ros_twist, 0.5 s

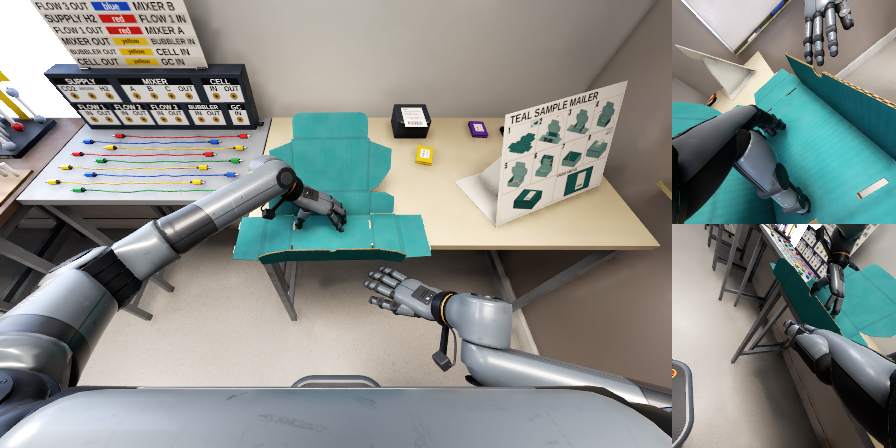R 302 -150 862, 1 2 -100, 73 68 2, 28, tips 58 103 74, 33 142 97, 6 153 101, -22 144 97. L 539 43 876, 2 -3 -100, 0 100 -3, 96, tips 17 13 121, 29 -104 124, 6 -106 124, -18 -106 121. Base. Head 0 55. Camera 117 0 1483, 58 0 -82, 0 -100 0

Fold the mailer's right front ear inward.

right_twist: {linear: {x: 0.017, y: -0.068, z: 0.018}, angular: {x: -0.13, y: 0.10, z: 0.25}}
right_gripper: {position: 0.028}
right_thumb: {thumb_x: 0.000, thumb_y: 0.000, thumb_z: 0.000}
right_index: {index_x: 0.000, index_y: 0.000, index_z: 0.000}
right_middle: {middle_x: 0.000, middle_y: 0.000, middle_z: 0.000}
right_ring: {ring_x: 0.000, ring_y: 0.000, ring_z: 0.000}
left_twist: {linear: {x: 0.000, y: 0.000, z: 0.000}, angular: {x: 0.00, y: 0.00, z: 0.00}}
left_gripper: {position: 0.087}
left_thumb: {thumb_x: 0.000, thumb_y: 0.000, thumb_z: 0.000}
left_index: {index_x: 0.000, index_y: 0.000, index_z: 0.000}
left_middle: {middle_x: 0.000, middle_y: 0.000, middle_z: 0.000}
left_ring: {ring_x: 0.000, ring_y: 0.000, ring_z: 0.000}
cmd_vel: {linear: {x: 0.000, y: 0.000}, angular: {z: 0.000}}
head: {pan: 0.00, tilt: 0.00}
